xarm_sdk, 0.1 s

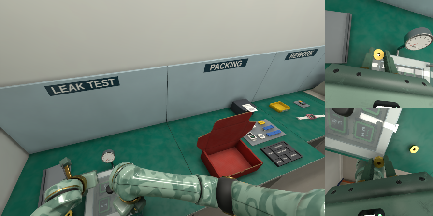R 302 10 99, 2 1 -100, 50 -86 0, 26. L 471 179 101, 67 -2 -75, -1 -100 1, 26. Base. Camera 119 -27 678, 74 -25 -63, -32 -95 0
right.set_servo_cartesian([301.7, 9.9, 98.7, 180.0, -1.0, 30.3])
right.set_gripper_position(200)
left.set_servo_cartesian([471.1, 178.9, 100.8, 179.2, -41.8, -0.1])
left.set_gripper_position(200)
base.move(0.0, 0.0, 0.0)

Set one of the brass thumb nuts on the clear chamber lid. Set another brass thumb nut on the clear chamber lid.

right.set_servo_cartesian([301.4, 10.2, 96.6, 180.0, -1.1, 30.3])
right.set_gripper_position(117)
left.set_servo_cartesian([471.3, 179.0, 100.4, 179.1, -41.8, 0.0])
left.set_gripper_position(118)
base.move(-0.1, -0.1, 0.0)
